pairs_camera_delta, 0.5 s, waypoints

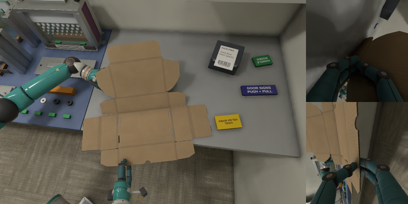R -107 235 696, -4 -59 81, 12 80 59, 0, tips 0 -7 144, 12 7 146, -12 8 146. L -133 -46 776, 88 47 3, 35 -61 -71, 0, tips 0 5 144, 12 -4 147, -12 -4 147. Base. Camera 1505, -8 -42 -90

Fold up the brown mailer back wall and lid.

R: position x=+0 y=-2 z=-3 rotation rx=-0.1 ry=+0.0 rz=+0.0 grip=+1 thumb thumb_x=+0 thumb_y=+23 thumb_z=-14 index index_x=+0 index_y=-20 index_z=-11 middle middle_x=+0 middle_y=-20 middle_z=-10 | L: position x=+12 y=+36 z=-29 rotation rx=+12.6 ry=-6.3 rz=+4.5 thumb thumb_x=+0 thumb_y=-10 thumb_z=-5 index index_x=+0 index_y=+9 index_z=-5 middle middle_x=+0 middle_y=+9 middle_z=-5 | base forward=+0 left=+0 turn_left=+0.0
